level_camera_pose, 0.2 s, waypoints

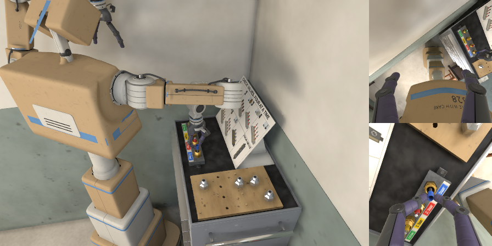R 12 847 879, 0 100 0, -82 0 -58, 11, tips 0 -14 146, 0 14 146. L -365 406 1099, 0 100 0, 91 0 -42, 126, tips 0 75 146, 0 -74 147. Base. Camera 941, -4 63 78, 100 6 0
R503712470500600500418500442011t500500500i500500500 L409601525500600500591500458126t500500500i500500500 B500500500

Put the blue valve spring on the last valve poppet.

R503715470500600500418500442000t500503499i500495499 L409602525500600500591500458126
